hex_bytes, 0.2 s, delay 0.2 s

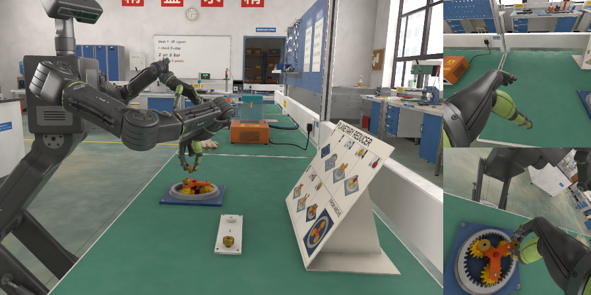R -97 309 1196, 0 100 1, -86 -1 51, 18, tips 15 29 124, 25 61 126, 6 63 125, -10 42 56, -22 42 51. L -140 146 1600, 18 84 -52, -95 1 -32, 96, tips 15 12 123, 21 -106 124, 4 -106 125, -13 -107 122, -28 -104 102. Base. Camera 399, 0 20 98, 100 -2 0

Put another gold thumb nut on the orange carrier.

8027FF8118018057F7F8F800800800800800800800800800800800800800800800800800800800800800000800800800800800800800800800800800800800800800800800800
